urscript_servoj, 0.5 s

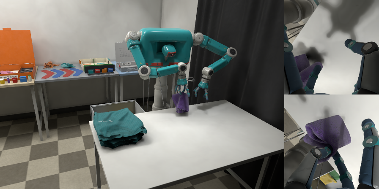R joints 41 -6 -64 88 33 -99 148, 281 103 984, 4 10 -99, 43 -90 -7, 1, tips 0 -6 125, 76 0 122, 0 8 126, -76 0 122. L joints 18 70 -66 130 45 -59 -10, 228 288 929, 4 -18 -98, -21 96 -18, 69, tips 0 42 123, 96 0 108, 0 -41 123, -92 0 112. Torso joints 656. Base. Camera 1773 -472 1615, -91 15 -39, 15 99 3
servoj([0.7136, -0.1111, -1.1256, 1.5421, 0.5826, -1.7361, 2.5821]) # right
rq_move(253) # right
set_thumb([0.000, -0.006, 0.125]) # right
set_index([0.076, 0.000, 0.122]) # right
set_middle([0.000, 0.008, 0.126]) # right
set_ring([-0.076, 0.000, 0.122]) # right
servoj([0.3215, 1.2293, -1.1579, 2.2686, 0.7826, -1.0378, -0.1780]) # left
rq_move(115) # left
set_thumb([0.000, 0.042, 0.123]) # left
set_index([0.096, 0.000, 0.108]) # left
set_middle([0.000, -0.041, 0.123]) # left
set_ring([-0.092, 0.000, 0.112]) # left
set_torso([0.656])
set_base([0.000, 0.000, 0.0000])

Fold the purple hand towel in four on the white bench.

servoj([0.5691, -0.0462, -1.0632, 1.6048, 0.5575, -1.6977, 2.6789]) # right
rq_move(255) # right
set_thumb([0.000, 0.022, 0.103]) # right
set_middle([0.000, -0.031, 0.091]) # right
set_ring([-0.077, 0.000, 0.122]) # right
servoj([0.3220, 1.2283, -1.1581, 2.2669, 0.7827, -1.0378, -0.1785]) # left
rq_move(114) # left
set_thumb([0.000, 0.041, 0.123]) # left
set_index([0.096, 0.000, 0.109]) # left
set_ring([-0.096, 0.000, 0.108]) # left
set_base([0.000, 0.000, 0.0001])
